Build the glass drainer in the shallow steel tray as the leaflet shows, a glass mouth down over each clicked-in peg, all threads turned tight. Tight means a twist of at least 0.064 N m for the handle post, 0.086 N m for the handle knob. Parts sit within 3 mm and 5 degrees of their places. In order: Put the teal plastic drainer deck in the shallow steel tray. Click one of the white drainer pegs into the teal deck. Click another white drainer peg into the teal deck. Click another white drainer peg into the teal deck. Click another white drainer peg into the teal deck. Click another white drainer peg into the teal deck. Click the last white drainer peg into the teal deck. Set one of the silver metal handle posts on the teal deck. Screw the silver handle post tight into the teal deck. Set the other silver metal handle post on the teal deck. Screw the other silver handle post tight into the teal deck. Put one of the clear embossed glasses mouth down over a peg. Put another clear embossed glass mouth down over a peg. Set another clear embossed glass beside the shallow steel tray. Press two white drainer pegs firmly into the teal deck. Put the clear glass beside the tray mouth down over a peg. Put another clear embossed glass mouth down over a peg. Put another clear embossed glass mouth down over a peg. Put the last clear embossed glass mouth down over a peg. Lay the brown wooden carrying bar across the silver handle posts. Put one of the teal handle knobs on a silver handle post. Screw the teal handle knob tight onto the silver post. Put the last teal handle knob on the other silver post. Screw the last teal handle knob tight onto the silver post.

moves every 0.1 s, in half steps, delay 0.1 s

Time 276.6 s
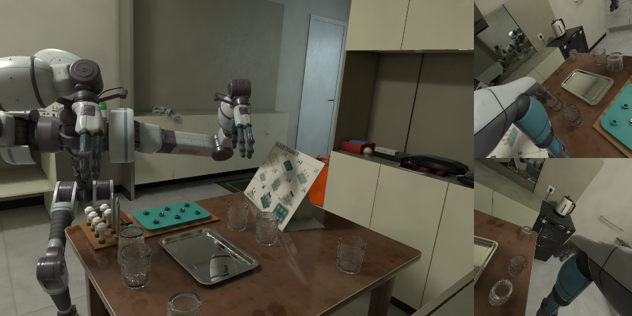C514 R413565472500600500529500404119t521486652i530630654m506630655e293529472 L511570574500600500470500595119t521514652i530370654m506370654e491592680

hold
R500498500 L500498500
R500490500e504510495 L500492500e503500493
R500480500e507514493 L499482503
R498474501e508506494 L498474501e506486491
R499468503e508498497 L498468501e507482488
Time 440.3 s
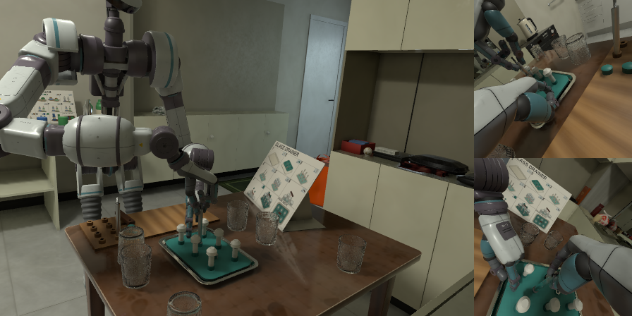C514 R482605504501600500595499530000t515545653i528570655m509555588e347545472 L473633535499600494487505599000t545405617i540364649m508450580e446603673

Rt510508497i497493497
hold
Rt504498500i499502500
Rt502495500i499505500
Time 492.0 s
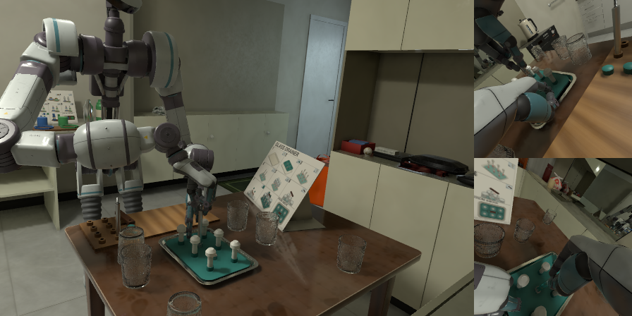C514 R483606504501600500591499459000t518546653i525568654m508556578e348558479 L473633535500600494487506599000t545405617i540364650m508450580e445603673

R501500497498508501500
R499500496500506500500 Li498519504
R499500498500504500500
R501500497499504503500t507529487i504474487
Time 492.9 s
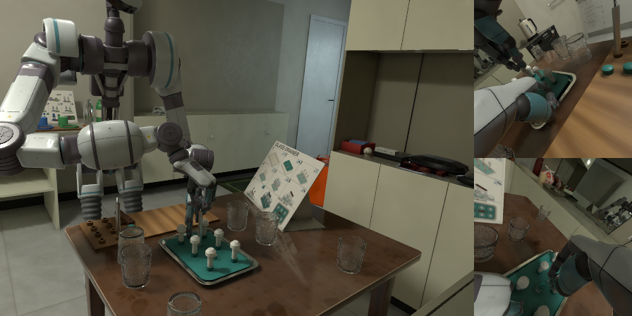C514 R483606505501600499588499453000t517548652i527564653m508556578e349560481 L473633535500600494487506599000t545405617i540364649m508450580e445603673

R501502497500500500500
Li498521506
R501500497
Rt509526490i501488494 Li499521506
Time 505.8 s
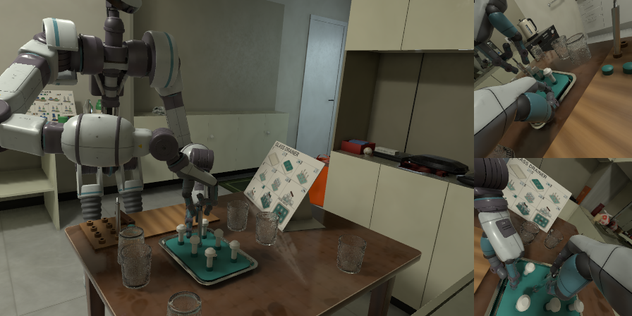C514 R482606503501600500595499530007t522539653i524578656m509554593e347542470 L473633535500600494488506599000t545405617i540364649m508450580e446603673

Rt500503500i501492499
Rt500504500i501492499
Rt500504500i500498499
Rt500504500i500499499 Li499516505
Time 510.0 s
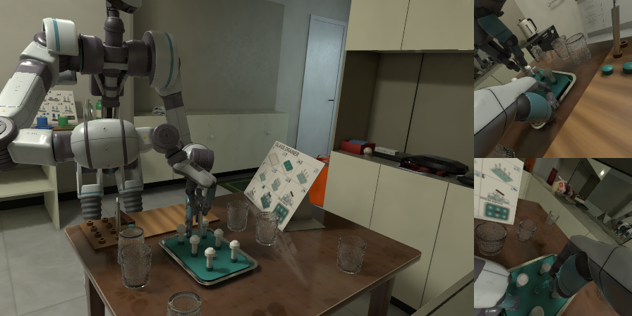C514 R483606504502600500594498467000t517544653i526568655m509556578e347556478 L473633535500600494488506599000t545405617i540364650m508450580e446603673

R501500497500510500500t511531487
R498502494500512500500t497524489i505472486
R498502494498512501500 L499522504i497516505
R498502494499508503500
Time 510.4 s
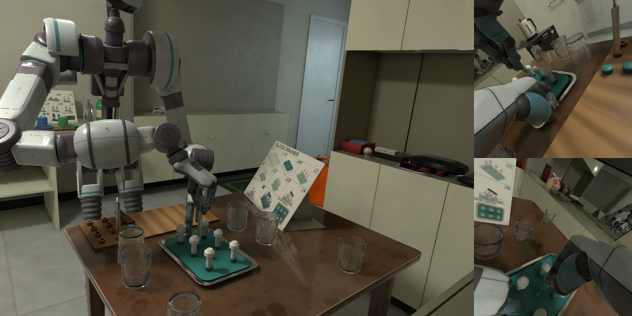C514 R483606504502600500591498459000t528550651i526564654m509556578e348558480 L473633535500600494488506599000t545405617i541363649m508450580e446603673

Re501494496
hold
hold
R501502497500500500500
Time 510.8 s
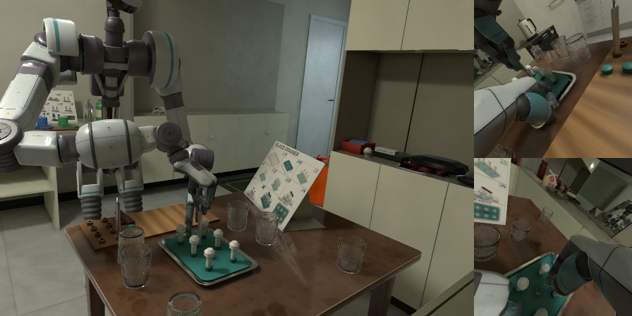C514 R483605504502600500590498457000t527550651i525563654m509556578e348557479 L473633535499600494488506599000t545405617i540364649m508450580e446603673

hold
hold
R499502496
R501502497 Li498516505
hold
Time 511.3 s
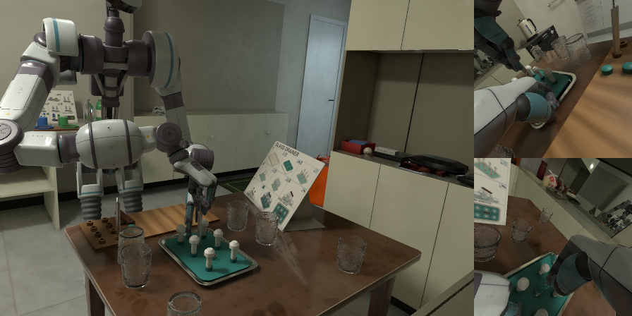C514 R484605504502600500590498457000t527550651i525563654m509556578e349557479 L473633535499600494488506599000t545405617i540364649m508450580e446603673

hold
Rt499524489i506473487
R501502497t499523489
Rt499522489i506474487
Rt499522488i506475487
Rt499522488
Rt499521489i506477488
Rt498516491i504483491m500500502
Rt497501497i501501498m500499507
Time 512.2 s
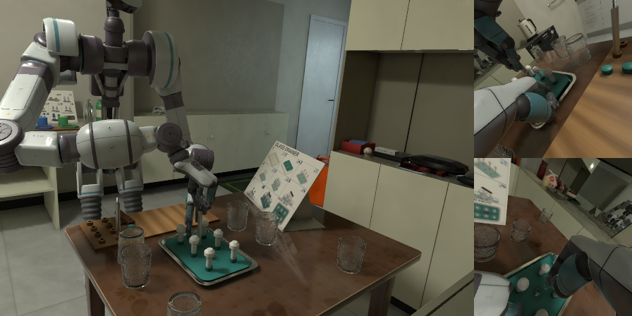C514 R484606504502600500590498457000t527548650i525562653m509556578e349557479 L473633535499600494488506599000t545405617i540364650m508450580e446603673

Rt495486501i498520503m500501509
Rt495482502i497525504m500499511
Rt496486502i498520503m500499509
Rt498493502m500500503
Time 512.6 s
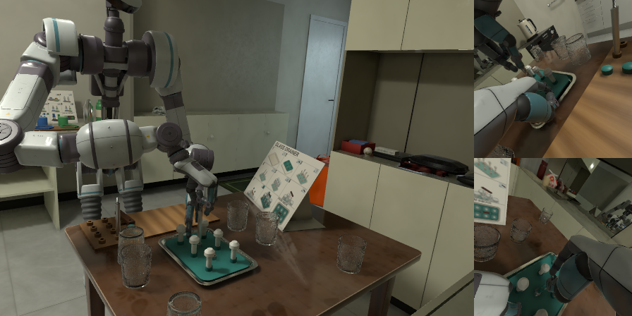C514 R484605504502600500590498457013t522535651i523582656m509555590e349557479 L473633535500600494488506599000t545405617i540364650m508450580e446603673

Rt499499502m500500502
Rt500501502i500499500
Rt500502501i500498500
Rt500502500i500497499
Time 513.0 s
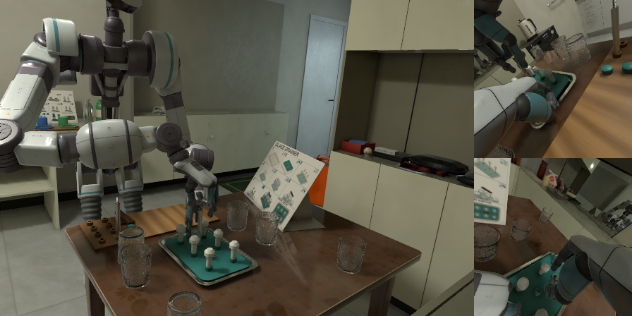C514 R484606504502600500590498457018t521532653i523586656m509554593e349557479 L473633535499600494488506599000t545405617i540364650m508450580e446603673

R499502498500492500500t500502500
R496502495500478500500i500498499
R497502491500460500500i500499500 Li498516504
R499500492500444500500t500501500
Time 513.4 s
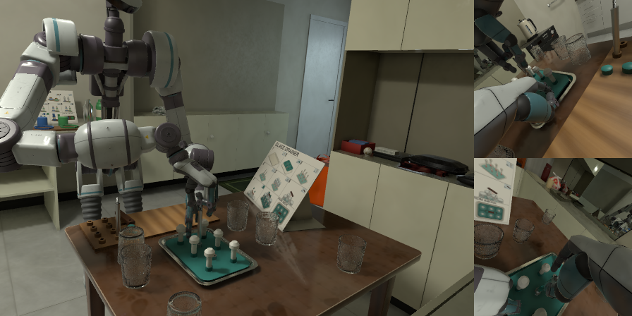C514 R483606504502600499595498468014t521534653i523583655m509554593e346554477 L473633535499600494488506599000t545405617i540364650m508450580e446603673

R501500496500436500500
R501502496503432501500t500501500
R501500497503440501500e510446473
R502498495504456499500
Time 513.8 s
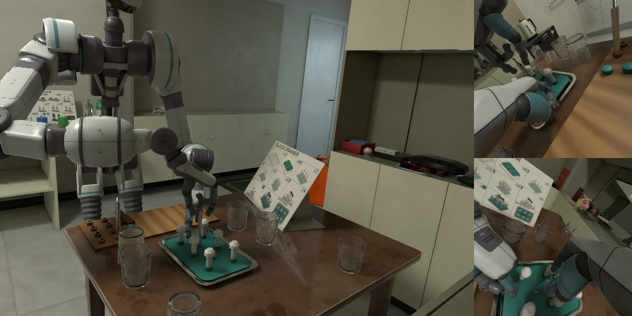C514 R482606503501600499599499514013t521535653i523582655m509554593e347543471 L473633535500600494488506599000t545405617i540364649m508450580e446603673

R503500497504472499500 Li498516505
R503500497502488499500
R504500499
Li498516505
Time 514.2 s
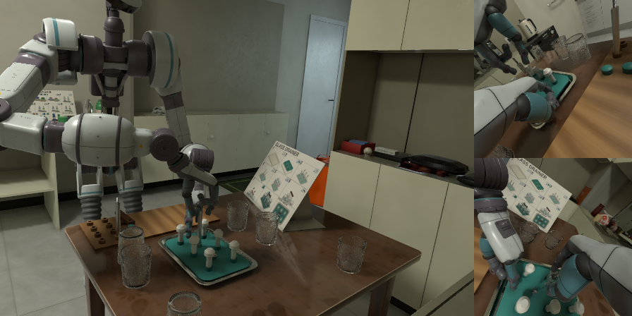C514 R483606503502600500595498530013t521535653i523582655m509554593e348541470 L473633535500600494488506599000t545405617i540364650m508450580e446603673

hold
hold
Rt500501500
R500504500
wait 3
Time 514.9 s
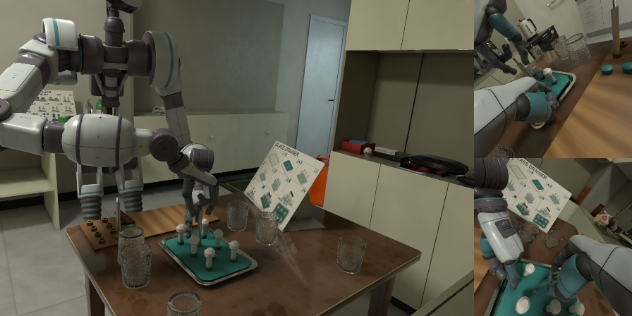C514 R483606503502600501595498530012t522536653i523582655m509554593e347541470 L473633535499600494488506599000t545405617i540364650m508450580e446603673

R499500496
R496500495i500499500
Rt500504500i500495500
hold
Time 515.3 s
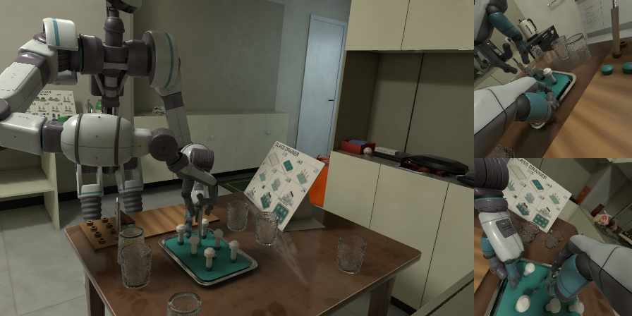C514 R482606503502600501595498530011t522537653i523581655m509554593e347541470 L473633535500600494488506599000t545405617i540364650m508450580e446603673

Ri501495500
Rt500503500i501495500
Rt500503500i501495500
Ri500495500
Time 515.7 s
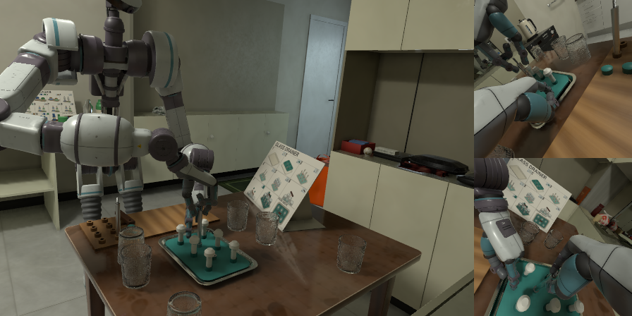C514 R482606503502600501595498530003t522541653i524574655m509554593e347541470 L473633535499600494488506599000t545405617i540364650m508450580e446603673

Rt499503500i500494500
Rt500503500i500499499
Rt500504500i500500499
R501502497t501507498i502489497m500500499
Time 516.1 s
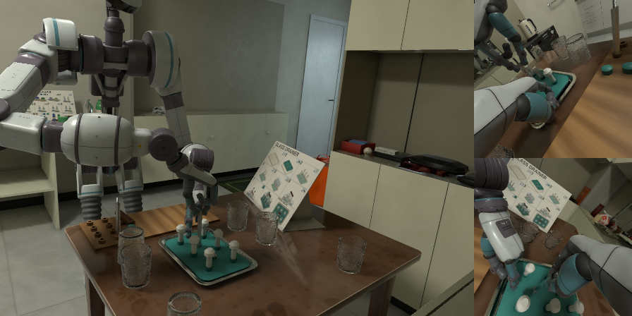C514 R482606503502600501595498530000t522543653i524573655m509554593e347541470 L473633535499600494488506599000t545405617i540364650m508450580e446603673

Rt501514495i503479494m500499496
Rt501515495i503478493
Rt501512496i503483494m500500496
Rt502515495i503482493m500500496
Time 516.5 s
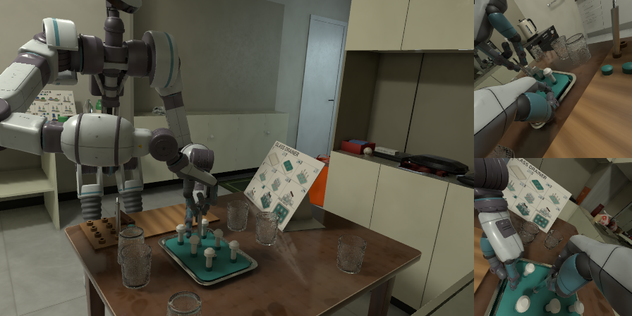C514 R482606503502600501595498530000t521544653i524570655m509553589e347541470 L473633535499600494488506599000t545405617i540364650m508450580e446603673

Rt502517494i504480492m500500496 Li498515504
Rt502520493i504478491m500500496
Rt502522492i504476490m500500496
R501500497501504502500m500500496
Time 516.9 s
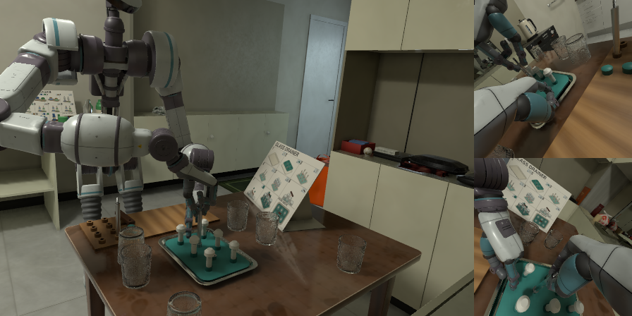C514 R482606503502600501595498530000t521544653i524570655m509554584e347541470 L473633535499600494488506599000t545405617i540364649m508450580e446603673

R501500497501510502500m500500496
R501500497500516500500t503522492m500501497
R501500497500520500500t503519493i504479492
R501500497500522500500t503521492i504477491m500502498
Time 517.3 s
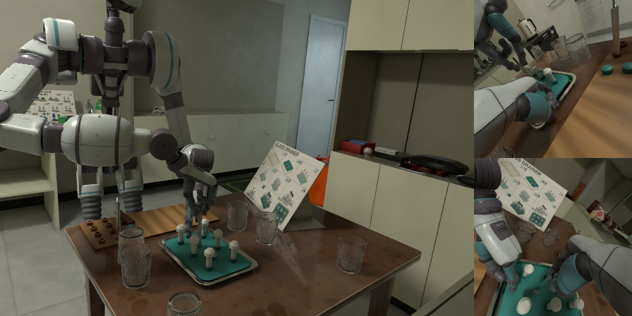C514 R482606503501600501598498520000t521544653i525570655m509555580e346542471 L473633535499600494488506599000t545405617i540364649m508450580e446603673

R501500497500522500500t504522492i504476490
R501500497498518501500t504516495i503482494
R501500497498512501500t505518494i503481493e498500501
R501500496500506500500t506520493i504479492 Li498516505
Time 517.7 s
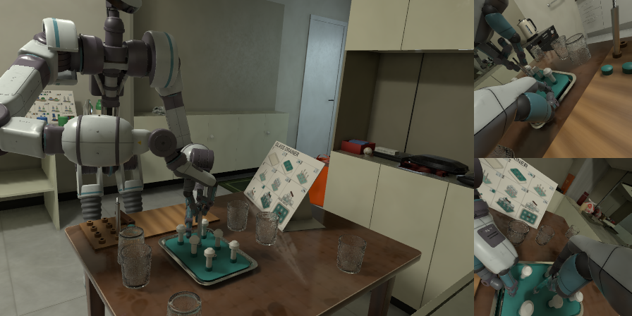C514 R482606503502600500600498507000t520543653i525570656m509556578e345544472 L473633535499600494488506599000t545405617i540364649m508450580e446603673

Rt506523492i504477490
hold
R500502500i500477490
hold
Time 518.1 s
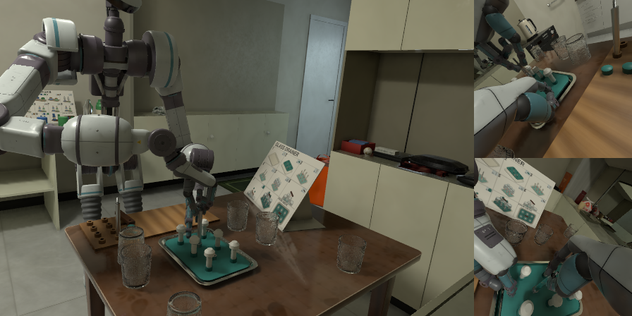C514 R482606503502600501600498507000t519546652i533561653m509556578e345544472 L473633535500600494488506599000t545405617i540364650m508450580e446603673

Rt505519493i496486493
R503502497
hold
hold
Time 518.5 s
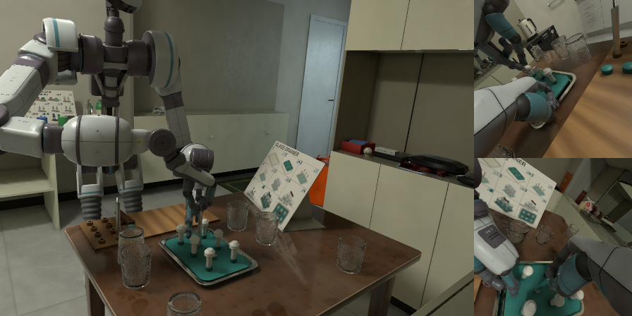C514 R481606503502600501600498506000t517547652i531560652m509556578e345545472 L473633535500600494488506599000t545405617i540364650m508450580e446603673

hold
Rt507518494i498487494
Rt506513495i497491495m500499503
Rt505502499i496504500m500498508
Rt506492501i496516502m500499508
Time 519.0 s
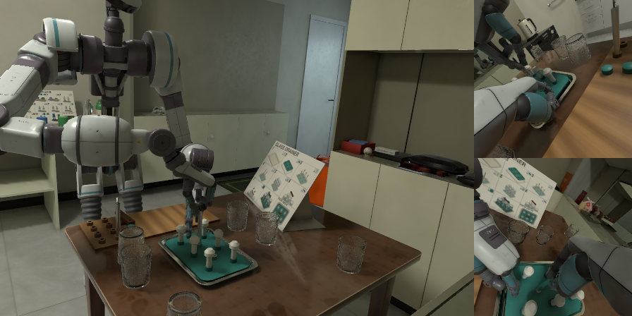C514 R482606504502600501600498507000t519547651i527561652m509555582e345545472 L473633535500600494488506599000t545405617i540363649m508450580e446603673

Rt503490502i497519503m500498510
Ri496520504m500500508 Li498517505
Ri496517503
Rt500499500i499504500
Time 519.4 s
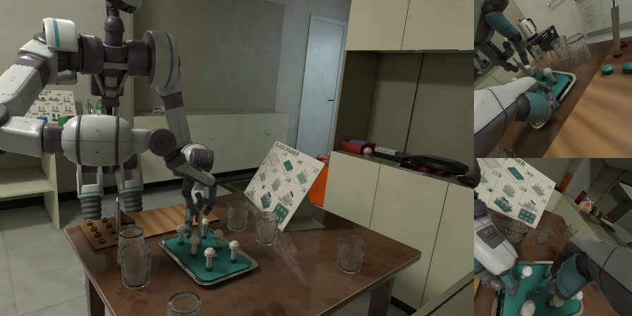C514 R482606503502600501600498506010t521537653i523582655m509554592e345544472 L473633535500600494488506599000t545405617i540364650m508450580e446603673

Ri500498500
Ri501495499
hold
hold
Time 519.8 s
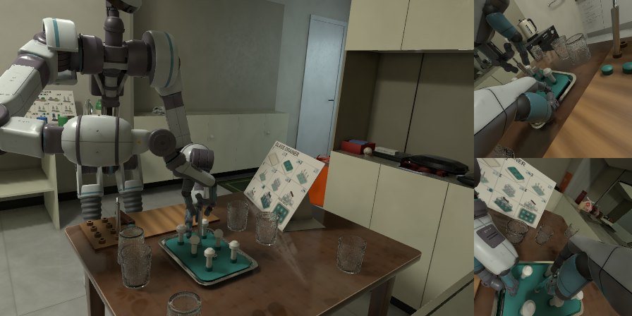C514 R482606503502600501600498507009t522537653i524579655m509554593e345544472 L473633535500600494488506599000t545405617i540364650m508450580e446603673

hold
R503500497500504500500
R504498494500506500500 Li499517504
R503500497500506500500
R501500497500506500500
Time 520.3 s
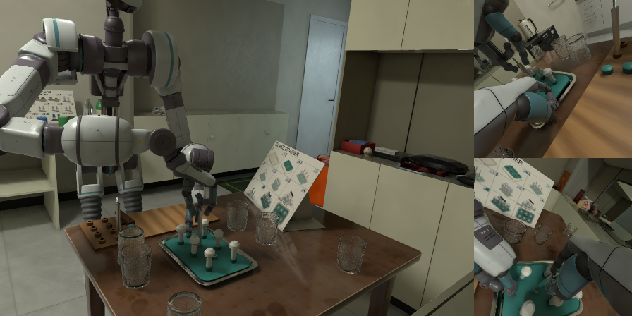C514 R482606502502600501600498503009t522537653i524579655m509554593e345545472 L473633535500600494488506599000t545405617i540364649m508450580e446603673

hold
R502500499500502500500
R502502499 Li498517505
hold
Rt500501500
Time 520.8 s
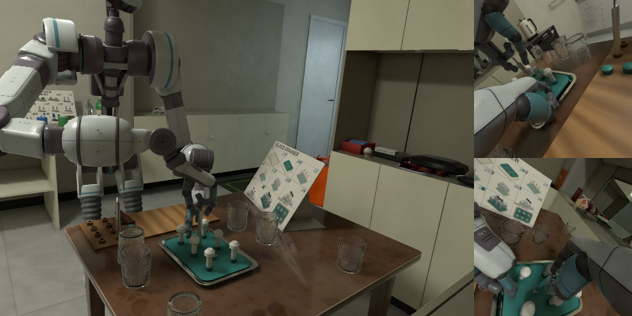C514 R482606502502600501600498501009t522537653i524579655m509554593e345546472 L473633535500600494488506599000t545405617i540364649m508450580e445603673

Rt500504500i500497500
hold
Rt500504500i500497500
Rt500504500i501496500 Li498517506
Rt500504500
